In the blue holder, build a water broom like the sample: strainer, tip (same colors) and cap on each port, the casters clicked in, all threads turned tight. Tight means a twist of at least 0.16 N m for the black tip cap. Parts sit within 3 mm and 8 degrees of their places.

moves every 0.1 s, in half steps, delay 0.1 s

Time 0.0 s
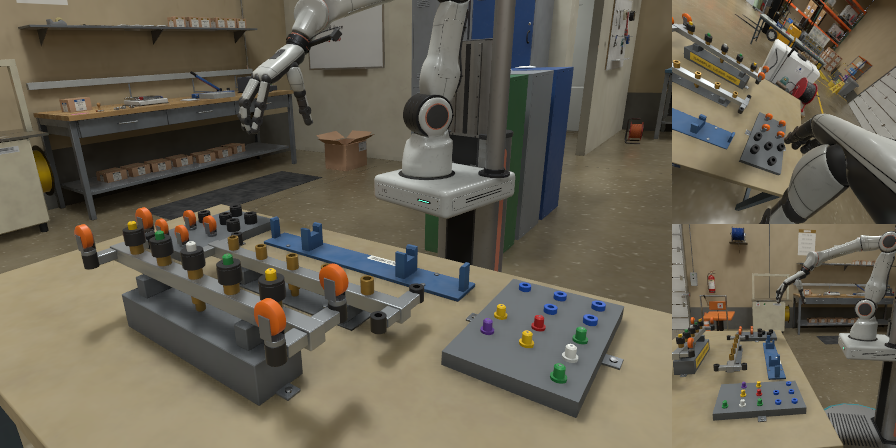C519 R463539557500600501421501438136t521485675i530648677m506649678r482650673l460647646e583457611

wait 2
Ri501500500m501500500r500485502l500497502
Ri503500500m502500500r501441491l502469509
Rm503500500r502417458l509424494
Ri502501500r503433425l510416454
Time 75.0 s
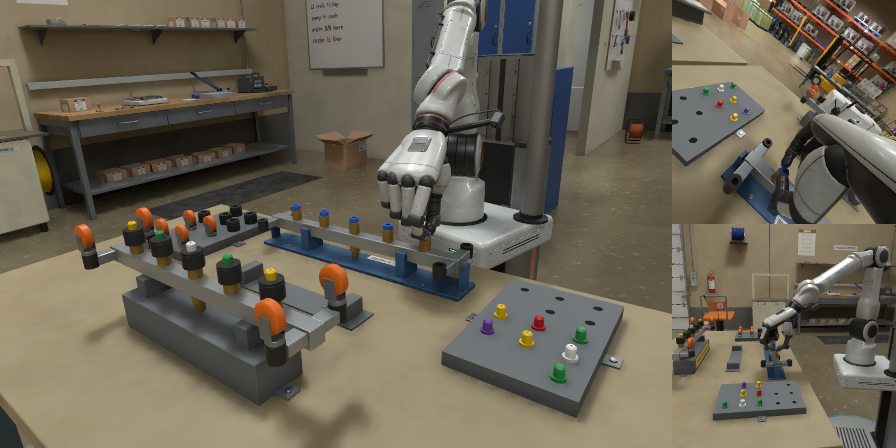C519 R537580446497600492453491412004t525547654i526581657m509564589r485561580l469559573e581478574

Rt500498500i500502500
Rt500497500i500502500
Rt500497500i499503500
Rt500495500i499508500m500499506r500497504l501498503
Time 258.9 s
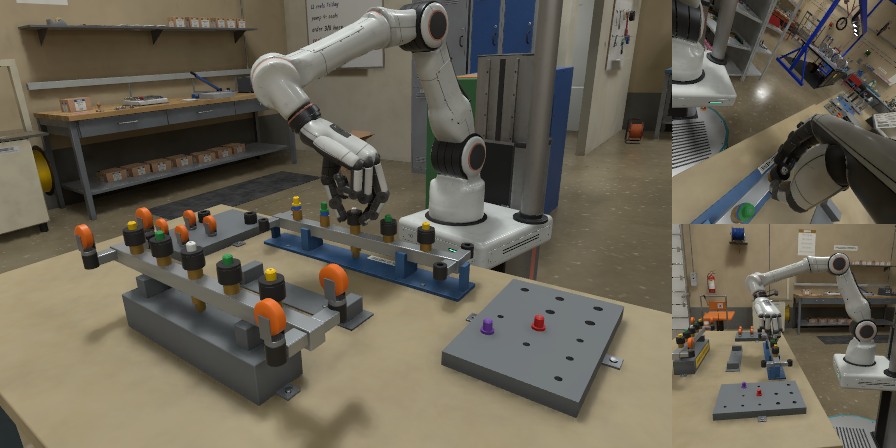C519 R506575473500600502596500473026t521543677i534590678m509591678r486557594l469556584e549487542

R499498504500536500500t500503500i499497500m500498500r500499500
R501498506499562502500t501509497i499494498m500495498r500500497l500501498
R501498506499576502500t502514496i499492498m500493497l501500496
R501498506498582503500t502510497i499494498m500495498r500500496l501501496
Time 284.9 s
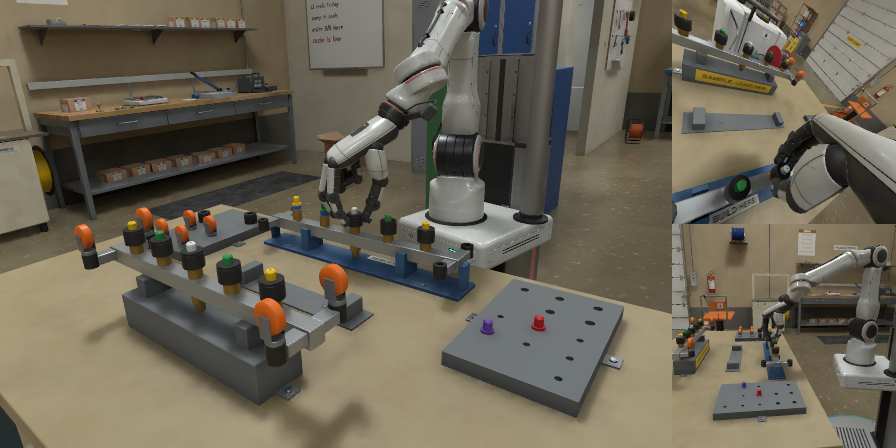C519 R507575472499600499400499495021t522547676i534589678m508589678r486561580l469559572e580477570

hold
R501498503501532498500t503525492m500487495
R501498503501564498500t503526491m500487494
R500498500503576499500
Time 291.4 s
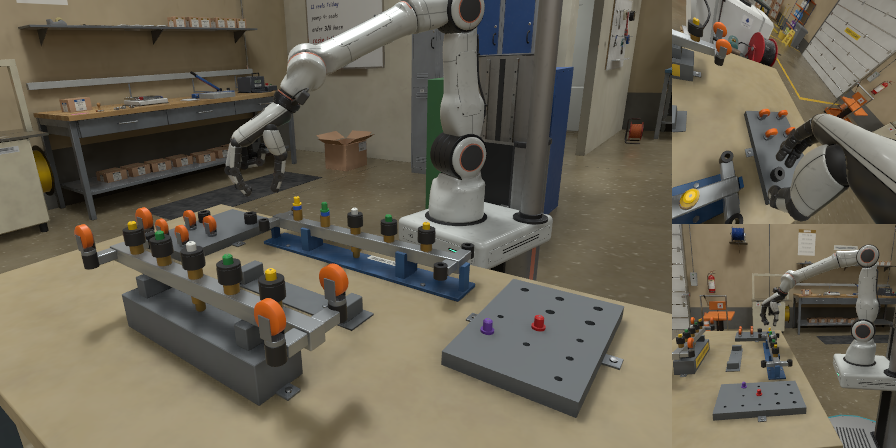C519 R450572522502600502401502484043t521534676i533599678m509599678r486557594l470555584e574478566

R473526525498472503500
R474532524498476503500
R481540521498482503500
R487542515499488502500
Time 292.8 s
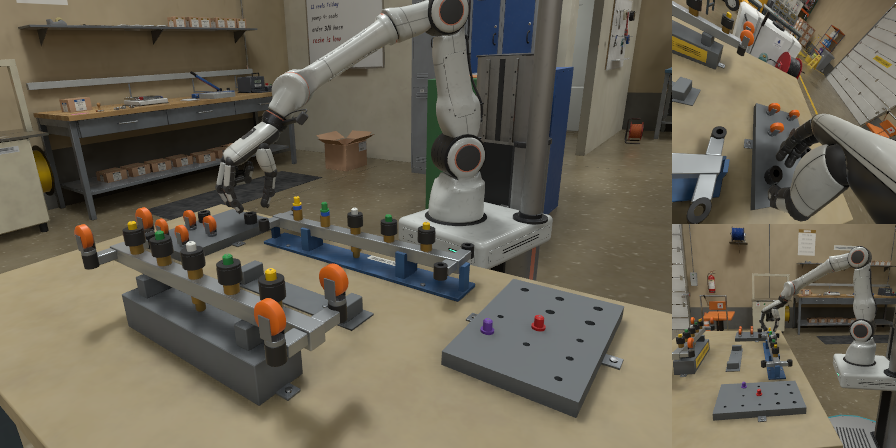C519 R444583527501600501407501463043t521534676i533599678m509599678r486557594l470555584e566478565

hold
R498508499
R497520498
R498528499
R500526500
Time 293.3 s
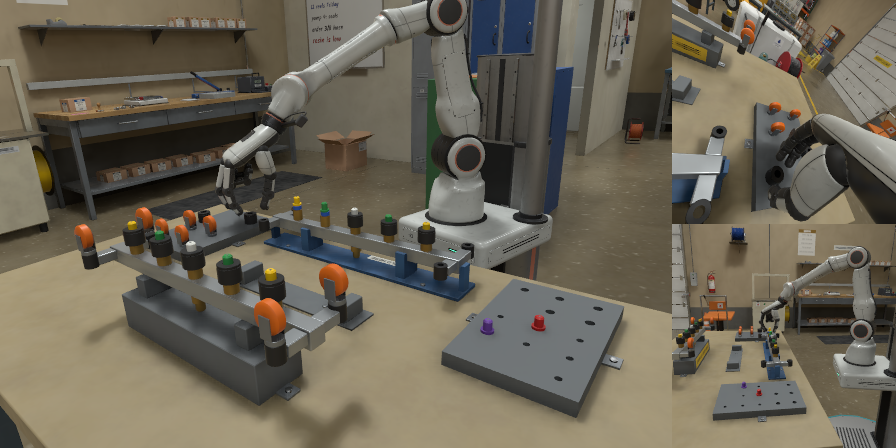C519 R443586527501600501407501463043t521534676i533599678m509599678r486557594l470555584e564479564

R500520500
R502514501
R502506501
hold
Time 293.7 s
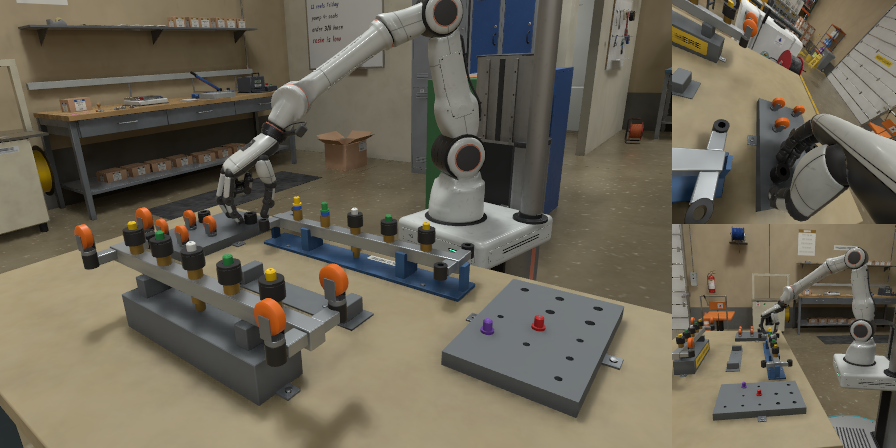C519 R443590526501600501407501463043t521534676i533599678m509599678r486557594l470555584e562479564

hold
Rt501501500i500498500m500497499
Rt501504500i500496500m500494499
Ri500496500m500495500
Ri500496500m500496500
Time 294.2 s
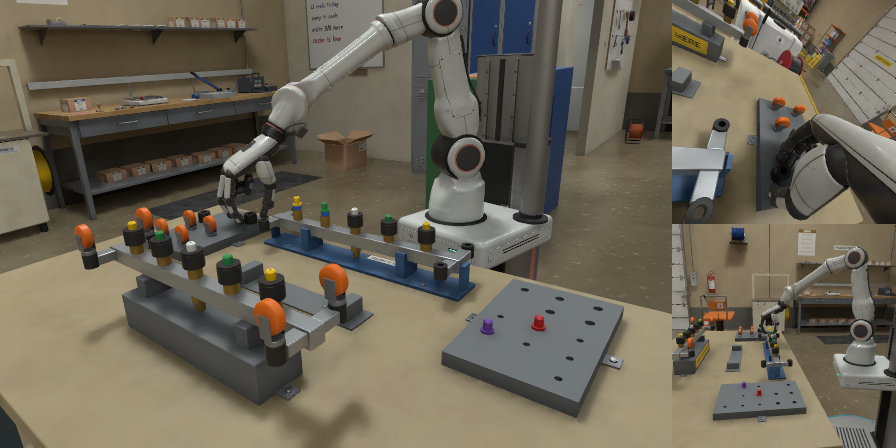C519 R443591526501600501407501463036t522537676i533595678m509594678r486557594l470555584e562479564

Rt500502500i500496500m500496500
Rt500502500i500496500m500495500
Rt500503500i500496500m500496500
Ri500496500m500496500
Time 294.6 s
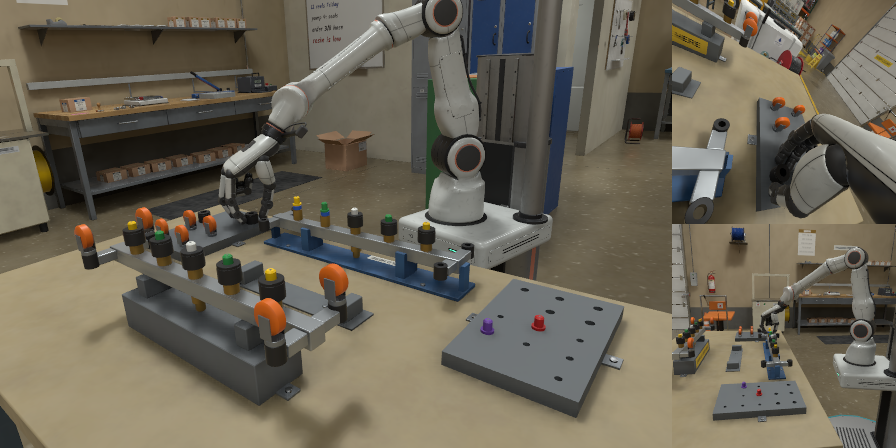C519 R443591526501600501407501463029t522539676i533590678m509588678r486557594l470555584e562479564

Rt500503500i500496500m500495500
Rt500498500i500495500m500501500
Rt500501500i500499500m500499500
R502500501t500510498i499497499m500496498r500500498l500500499
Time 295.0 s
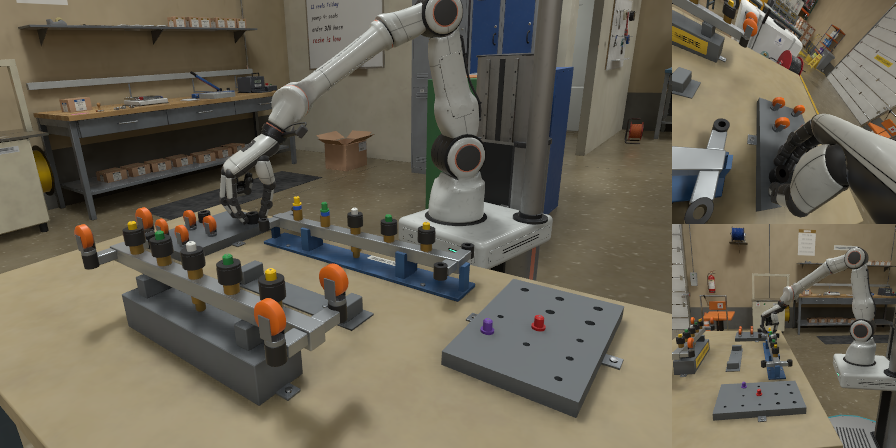C519 R443591526501600501407501463027t522538676i534587678m509587678r486557594l470555584e562479564

Rt501519496i499494498m500491497r500500496l501500496
Rt501515496i499494498m500493497r500500496
R502498501t502516496i499493498m499492497r500500496l501501496
R500486500r500500496l501501496
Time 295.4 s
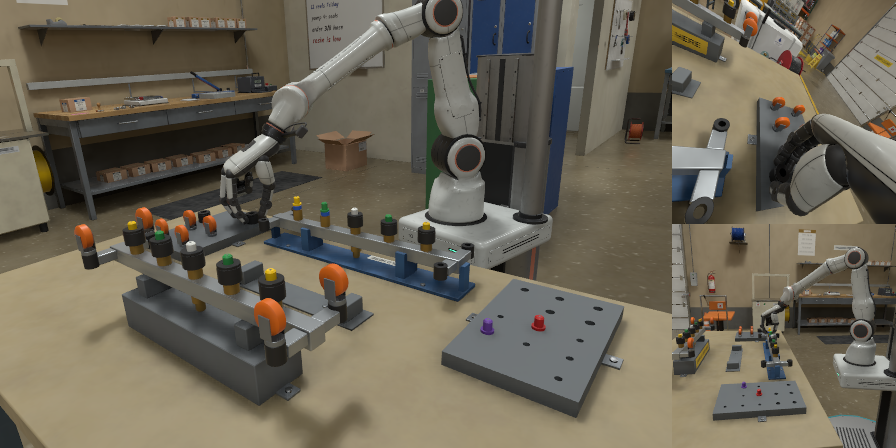C519 R443591527501600501407501463024t522542676i534587678m509586678r486557590l470555581e562479564

R500474500r500500496
R500466500t502516496i499492497r500501496l500501497
R503462499500498500500t501515496r499501496l500501497
R510450492500488500500r499501496l500501497
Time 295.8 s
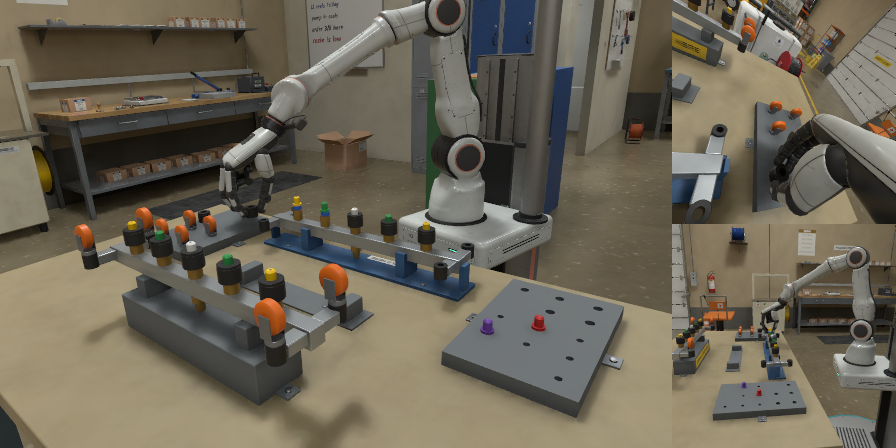C519 R443584526500600501407501463023t522542676i534587678m508585677r486558584l470557576e565479564

R519442486500476500500r499501497l500501497
R526446479500464500500t502516495r500502497l500501498
R530456474498456499500t502519495i498490497m500493497l500501499
R535468470498450499500t502521494i497489496m500491496r500502499l500501499
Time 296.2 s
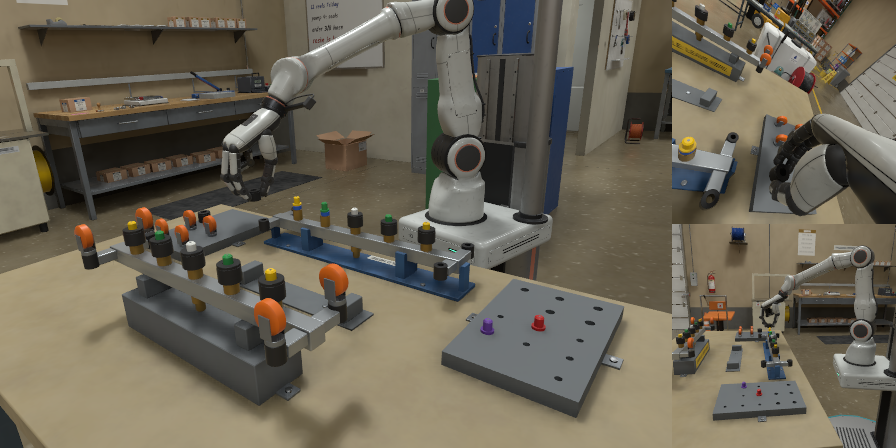C519 R448574523500600501417501445022t522543676i534587678m508585677r486559581l469559573e569478565

R537472467498446499500t502521494i497488496r499502499
R545474463498438499500
R548478458498432496500
R553480454498426496500
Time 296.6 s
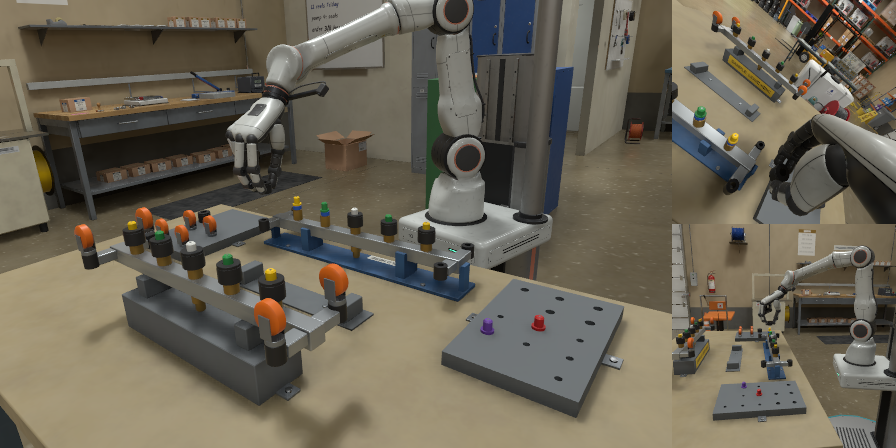C519 R458568514499600502454501411022t522543676i533587678m508585677r485561580l469559572e568478565

R555482451498422496500
R559484448498416496500
R563488446499410494500
R564492445499408494500
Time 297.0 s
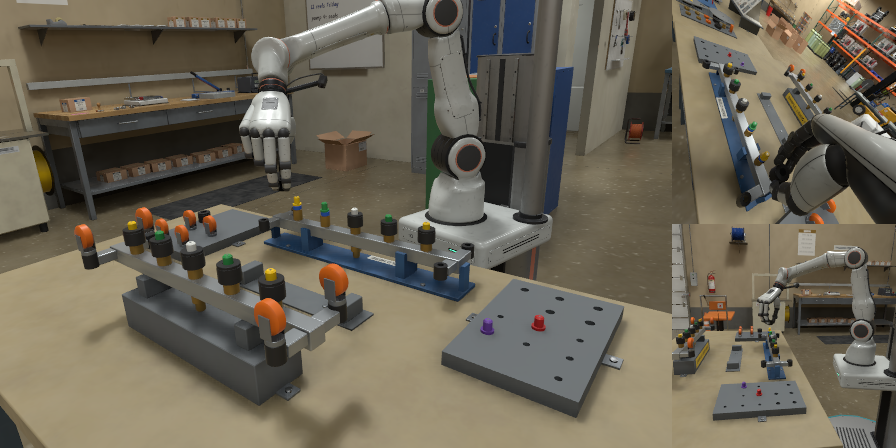C519 R471564503499600501515501401022t522543676i533587678m508585677r485561580l469559572e559480562

R567494441499406494500
R568496440500404493500
R565500440500408493500
R555506451500424493500
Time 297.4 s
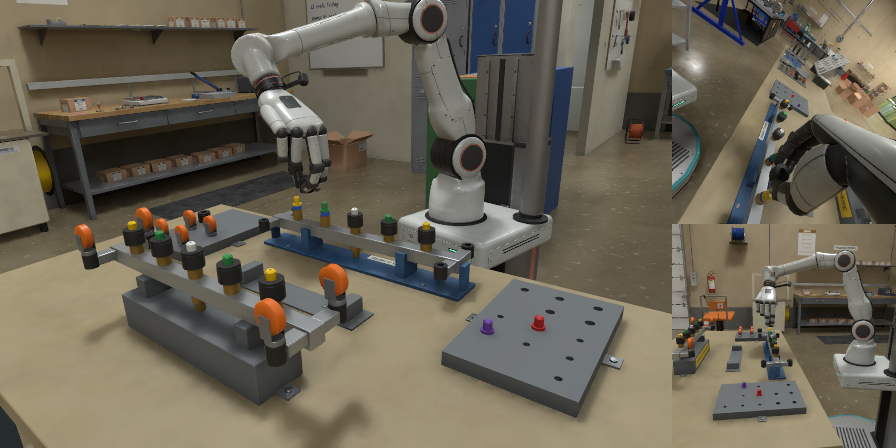C519 R483563492499600500570501429022t522543676i533587678m508585677r485561580l469559572e551483556

R543510462502442494500
R523508480501468496500
R509504494501488496500
hold
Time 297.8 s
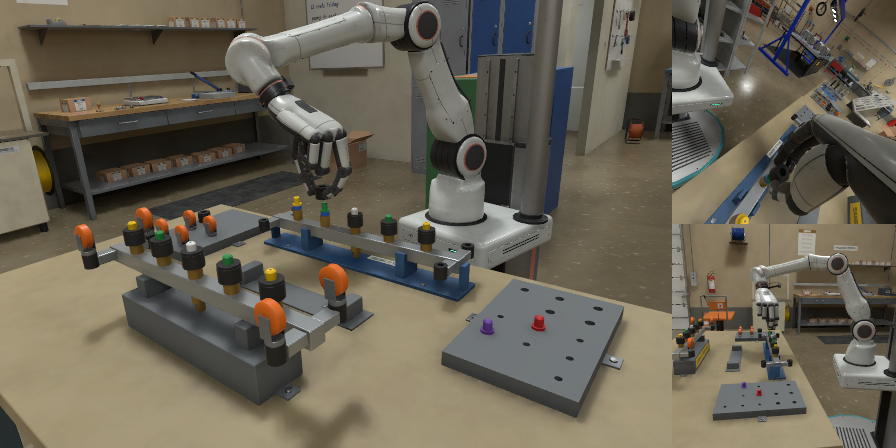C519 R491565485501600501591499459022t522543676i533587678m508585677r485561580l469559572e545487547

hold
hold
hold
R502498504
hold
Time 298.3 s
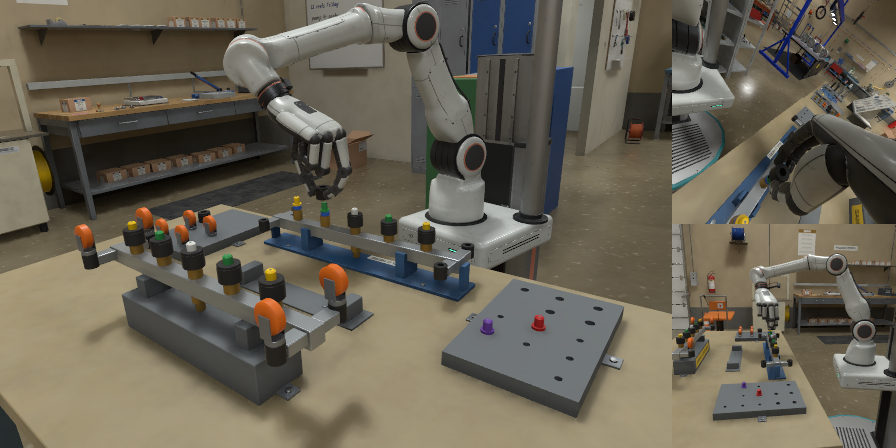C519 R491565485502600501591498459022t522543676i533587678m508585677r485561580l469559572e545487547

hold
hold
R503508499499500502500
R503518499497500505500
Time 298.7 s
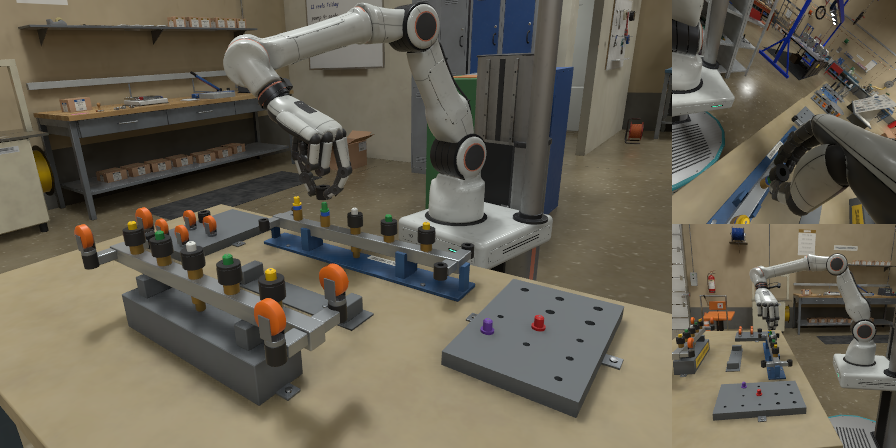C519 R491565485502600501591499458022t522543676i533587678m508585677r485561580l469559572e545487547

R503524502
R503520502
R502518501
R502514501
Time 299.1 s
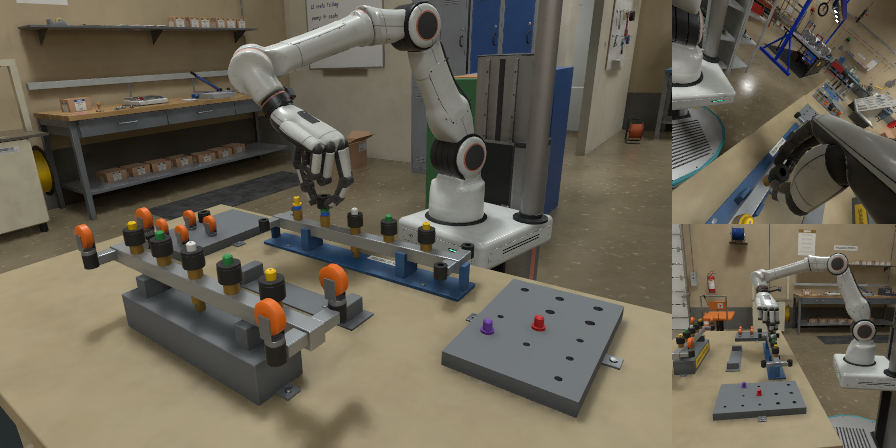C519 R491570485500600500591500459022t522543676i533587678m508585677r485561580l469559572e546487547

R501514503
R501516503
R501520503
R501522503
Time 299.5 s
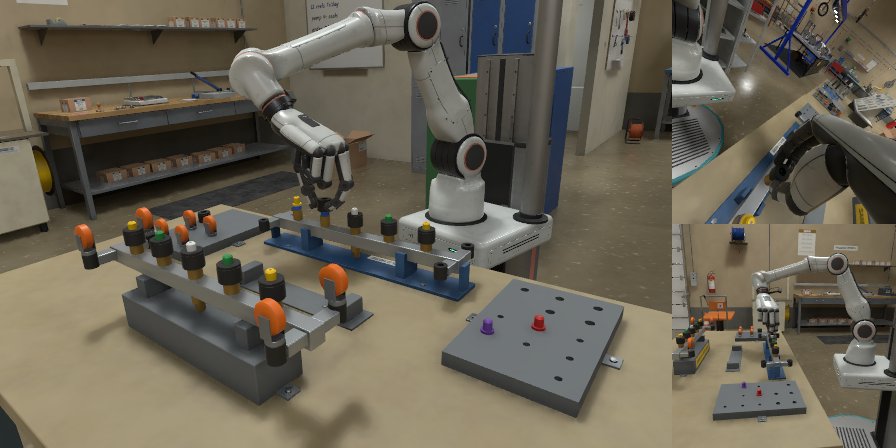C519 R491572485500600499591500459022t522543676i533587678m508585677r485561580l469559572e545487547

hold
hold
hold
R501500503500532500500t502518495i498490497m500492497
R501500503500564500500t501515496i499491498m501494498
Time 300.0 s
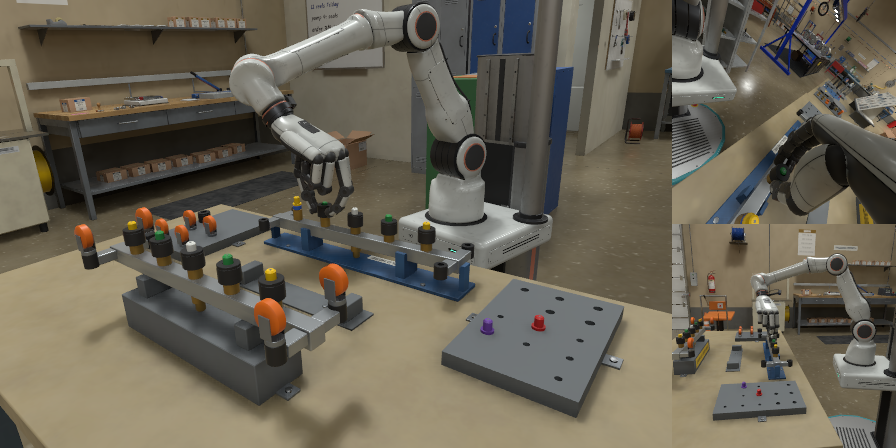C519 R491574485500600500590500456022t521543676i533587678m508585677r485561580l469559572e546486548

R502500504499578502500t502513497i499492498
R501500503499584502500t502512497i499493498m500495498
R502500504499584502500t503510498i498494498m500495498
R502500504498582503500t503509498i498495498m500496498
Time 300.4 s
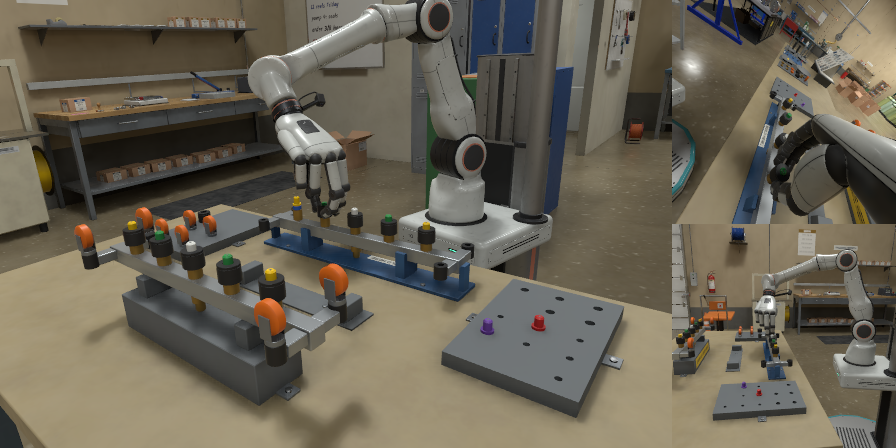C519 R491574485501600502549501413023t520543676i534587678m509586678r485561580l469559572e560480558

R502500504498578503500t503508498
R502500504498574503500t503508498
R502500504498568503500t503509498m500495498
R502500504499560504500t504512497i499493498m500494498
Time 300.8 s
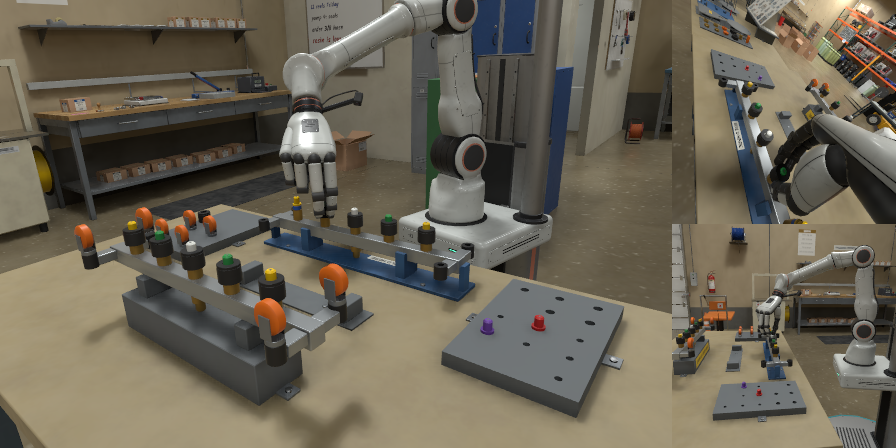C519 R491574485501600501500501400023t520542676i533587678m509587678r485561580l469559572e572478564

R501500503499554504500t504513497i499492498m500493498
R502500501499548504500i499491498
R503500502499544504500
R503500502499540502500
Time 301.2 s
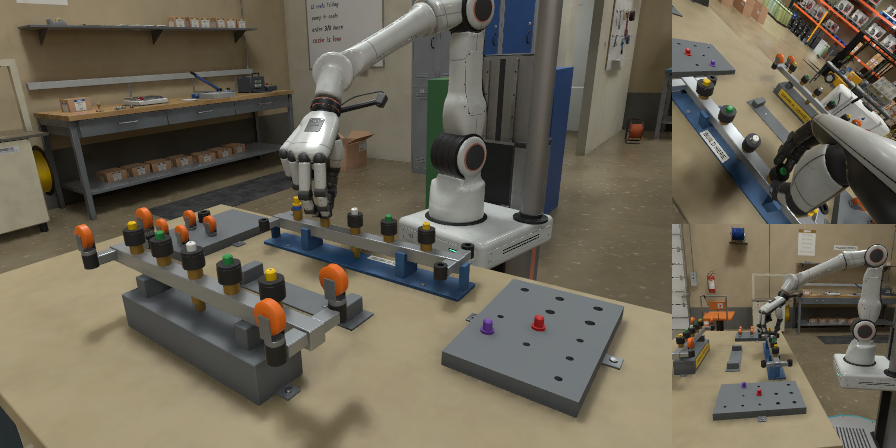C519 R491574485500600501459501409023t521543676i534587678m509586678r485561580l469559572e583478570

R502500501500536500500t503511498i498493498m499494498
R502502501502532501500t502509498i498494498m499496498
R502500501502530501500t503508498i498495498m500496498
R502500501502530501500t503507498
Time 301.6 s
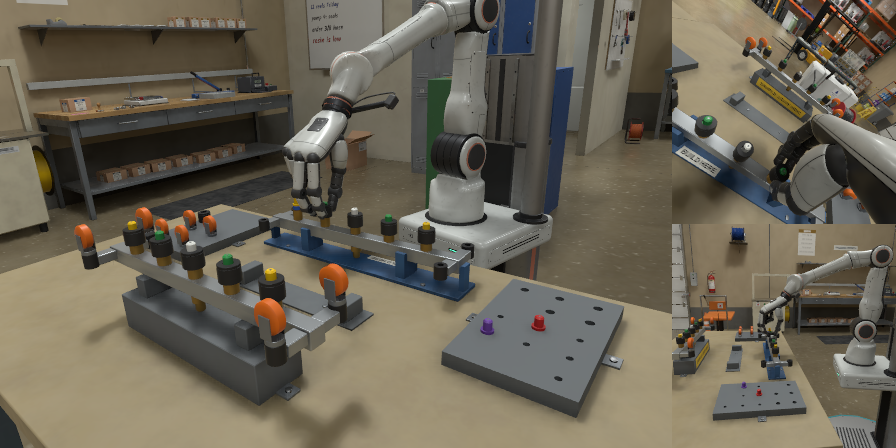C519 R491574485499600501434501425023t521542676i533588678m508586678r485561580l469559572e587478574

R501502503501530503500
R502500501501530503500t502509498i499493498
R502500501500532500500t502513497i499492498m500494498
R502500501500534500500t502515496i499491497m500493497
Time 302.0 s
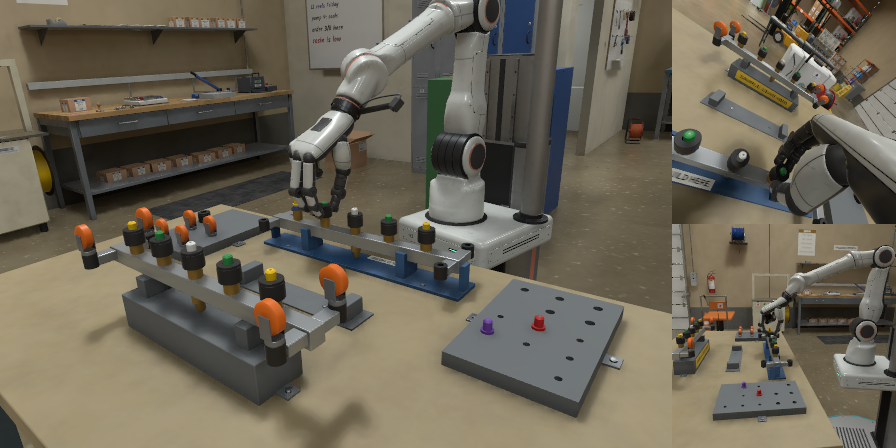C519 R491574485499600501418500442023t521542676i533588678m509586678r485561580l469559572e587478575

R502500501502538501500
R502500501503544499500t503513496
R502500501503552499500t503513497
R502500501502562501500
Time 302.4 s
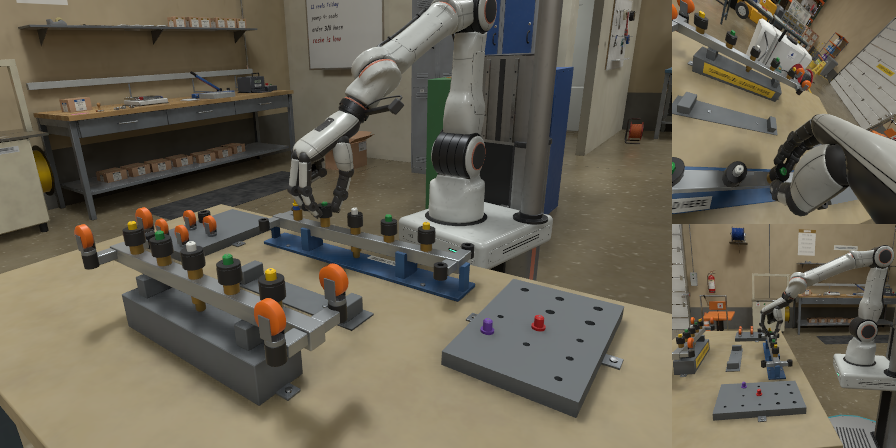C519 R491574485499600502404500471023t521543676i534588677m509586678r485561580l469559572e584478574

R500500500502576501500
R500500500503586499500
R500500500503592499500
R499500502503596499500
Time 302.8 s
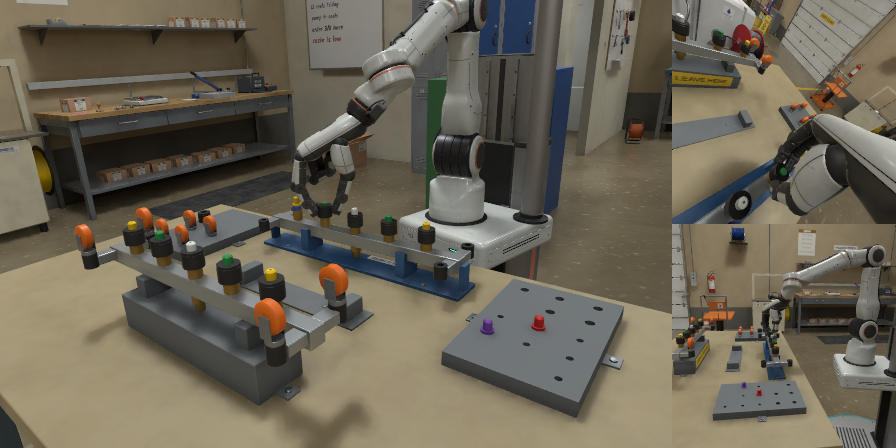C519 R491574485499600501404499529023t522543676i534587677m509586678r485561580l469559572e575478561

R499500502503600499500
R499500502504602498500
R500500500502606497500t503512497i498492498m499495498
R499500502501608498500i498493498
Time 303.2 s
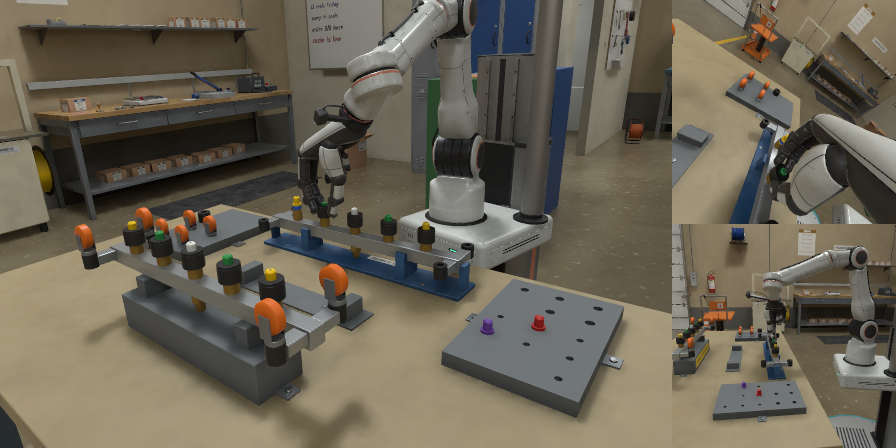C519 R491574485499600502451498587023t522542676i534587677m509586678r485561580l469559572e562483541

R499500502501608498500
R501500503502608497500
R501500503499608497500t503511497
R501500503499606497500
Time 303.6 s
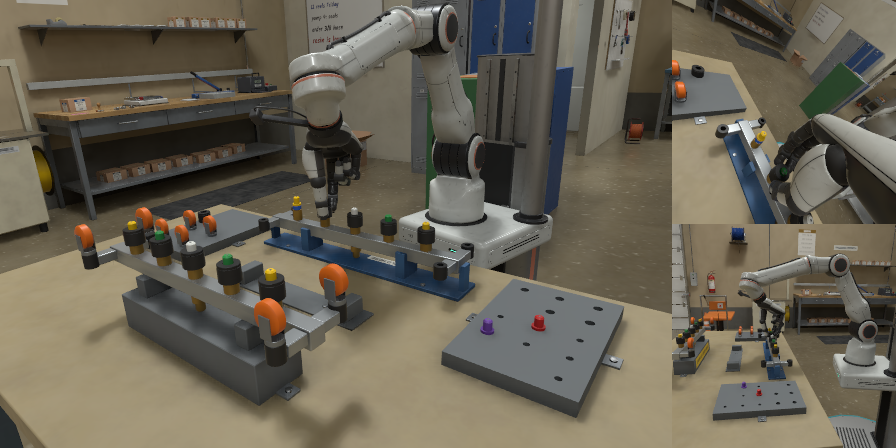C519 R491574485500600502530498595023t522542676i533587678m509586678r485561580l469559572e548492530

R501500503499604497500
R501500503498596499500t503513497
R499500504497586498500t503514497i499492498m500495498
R499500504497580498500t503515496
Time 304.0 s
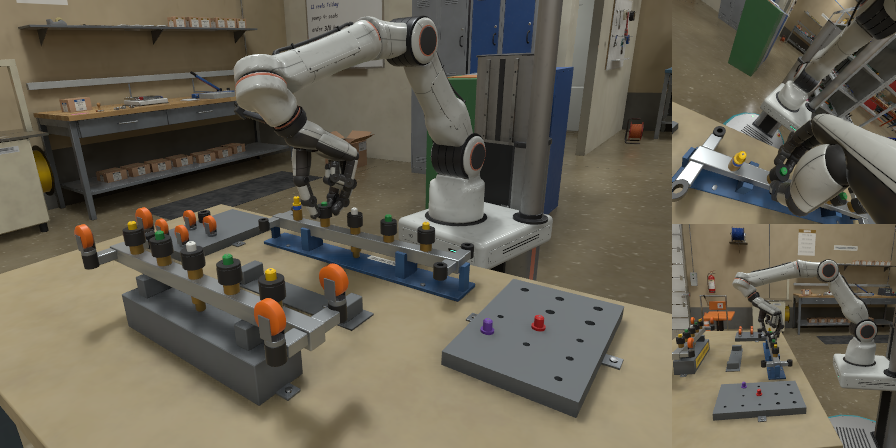C519 R491575485500600502587499549023t522542676i533587677m508585677r485561580l469559572e540495533

R499500504497574498500
R501498503497564501500t503514497
R502498504497538501500t503513497
Rt503512497
